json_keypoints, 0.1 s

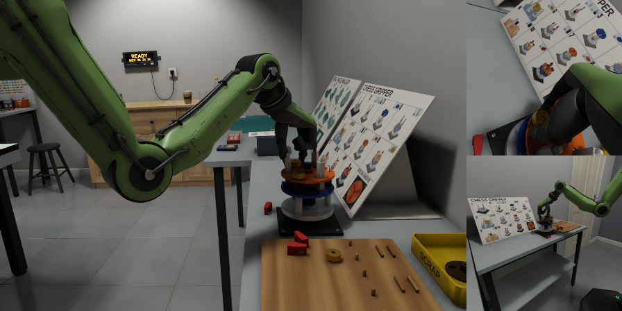R 573 -183 133, -1 -4 -100, 100 -4 0, 13, tips 16 28 124, 15 67 126, 7 45 75, -10 40 67. Base. Camera 52 -676 352, 56 78 -27, 80 -59 -5
{"arm": {"points": [573.5, -178.6, 253.3, 556.5, -182.2, 133.4, 589.1, -183.5, 133.3], "thumb": [16.5, 28.2, 124.5], "index": [14.9, 66.7, 125.7], "middle": [6.9, 44.9, 75.0], "ring": [-9.6, 39.6, 66.8]}, "base": [0.0, 0.0, 0.000]}

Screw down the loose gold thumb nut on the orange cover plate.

{"arm": {"points": [573.4, -179.0, 253.3, 554.7, -182.4, 133.4, 590.8, -183.9, 133.3], "thumb": [10.9, 26.1, 124.5], "index": [19.8, 68.1, 125.7], "middle": [6.8, 44.8, 75.0], "ring": [-9.6, 39.6, 66.9]}, "base": [-0.1, 0.0, 0.000]}
